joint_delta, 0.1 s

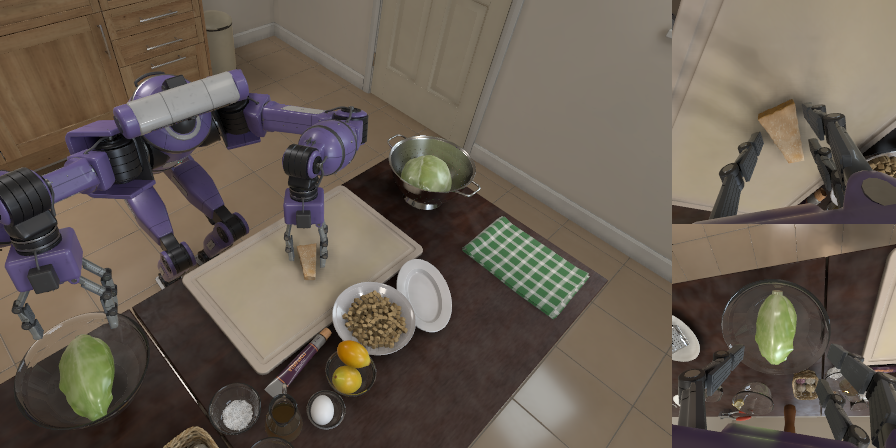R joints 156 98 -70 81 -90 115 -144, 649 -456 979, 26 -10 -96, 35 94 0, 108. L joints 136 62 -60 99 91 -99 26, 691 36 819, 22 -11 -97, 66 75 7, 64. Torso joints 101. Camera 1232 -443 1714, -47 49 -74, 68 73 6

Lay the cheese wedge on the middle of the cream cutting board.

L519500511492515478500500
